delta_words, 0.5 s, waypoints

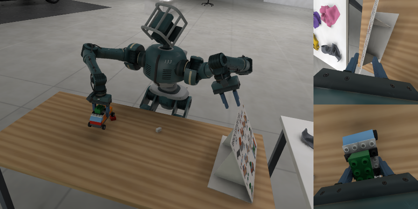R -255 730 1109, 1 100 0, -97 1 23, 63. L 377 506 909, 46 87 -20, -80 50 34, 41. Base. Camera 828, 4 50 86, 100 -7 0

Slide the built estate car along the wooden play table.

R left 74 down 38 away 18 tipleft 1 close 10 L right 1 down 1 cw 1
